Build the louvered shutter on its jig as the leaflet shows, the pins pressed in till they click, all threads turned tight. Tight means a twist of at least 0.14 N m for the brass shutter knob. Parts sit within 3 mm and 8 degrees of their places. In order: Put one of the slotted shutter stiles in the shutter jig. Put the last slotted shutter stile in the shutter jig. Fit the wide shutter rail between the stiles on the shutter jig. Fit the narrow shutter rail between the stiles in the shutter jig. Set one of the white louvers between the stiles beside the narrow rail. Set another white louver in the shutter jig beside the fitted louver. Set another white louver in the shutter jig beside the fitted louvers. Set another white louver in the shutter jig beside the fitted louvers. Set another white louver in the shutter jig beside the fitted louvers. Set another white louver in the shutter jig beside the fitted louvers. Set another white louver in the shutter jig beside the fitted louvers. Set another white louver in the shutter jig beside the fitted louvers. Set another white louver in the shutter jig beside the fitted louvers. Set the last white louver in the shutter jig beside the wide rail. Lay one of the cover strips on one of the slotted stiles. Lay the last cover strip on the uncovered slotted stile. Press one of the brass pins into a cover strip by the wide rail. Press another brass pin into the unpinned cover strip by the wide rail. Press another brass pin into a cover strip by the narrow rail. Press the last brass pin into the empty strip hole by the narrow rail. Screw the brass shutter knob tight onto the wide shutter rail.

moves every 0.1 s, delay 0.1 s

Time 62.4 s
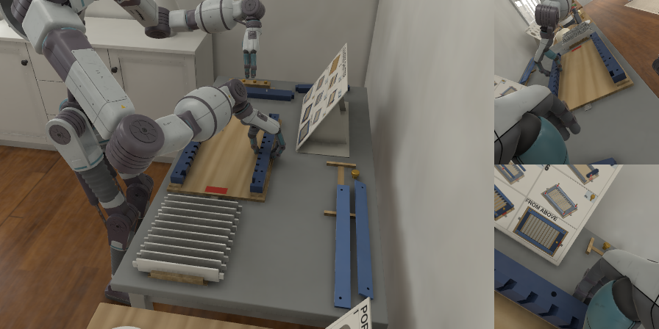C536 R518720576500600502599500483039t521528653i529588655m506588655e434649481 L508698698498600500498500600064t522484653i530400655m506399654e407664751

R499480500t500496500i500504500m500504500 L549530495500513499500
R495467493500499500500t500499500i501500500e499483487 L541529494500510499500
R485461482500497500500t500501500m500499500e491476475 L528527496
R473462469500494500500m500499500e477471462 L513520497
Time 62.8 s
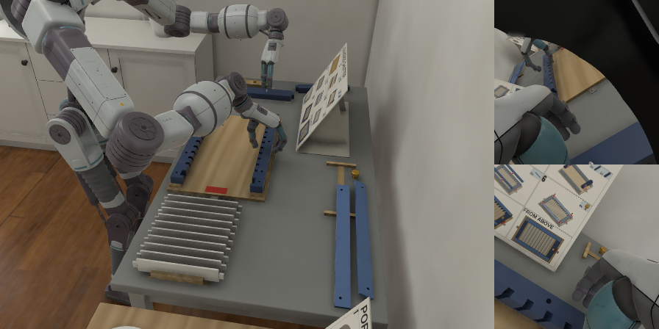C536 R518712576501600502599500483051t522522653i529594655m506594655e434646479 L527709697499600500517501599064t522484653i530400655m506399654e429663743

R463467460500490500500e462469453
R457475453500486501500e449465448 L499500499
R455481450500482501500e440460448
R456487449500480501500e433457452 L500501500
